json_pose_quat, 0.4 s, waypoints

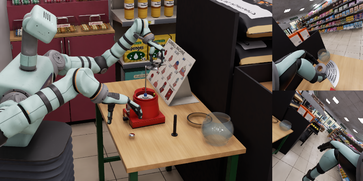R 469 -307 411, 19 13 -97, 96 16 21, 81, tips 13 -10 103, 18 89 104, 3 90 105. L 559 392 336, -3 -37 -93, -98 20 -5, 18, tips 13 -17 104, 12 -58 105, 5 -38 52. Base. Camera 590 -1439 1037, -7 90 -42, 100 7 0
{"right": {"position": [0.469, -0.307, 0.411], "rotation": [0.034, 0.639, 0.760, 0.111], "gripper": 0.081, "thumb": [0.013, -0.010, 0.103], "index": [0.018, 0.089, 0.104], "middle": [0.003, 0.090, 0.105]}, "left": {"position": [0.559, 0.392, 0.336], "rotation": [0.129, 0.619, -0.763, 0.135], "gripper": 0.018, "thumb": [0.013, -0.017, 0.104], "index": [0.012, -0.058, 0.105], "middle": [0.005, -0.038, 0.052]}, "base": [0.000, 0.000, 0.000]}

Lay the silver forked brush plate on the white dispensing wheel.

{"right": {"position": [0.468, -0.306, 0.411]}, "left": {"position": [0.506, 0.437, 0.348], "rotation": [0.168, 0.469, -0.862, 0.092], "gripper": 0.003, "thumb": [0.013, -0.028, 0.102], "index": [0.014, -0.047, 0.102], "middle": [0.005, -0.037, 0.053]}}
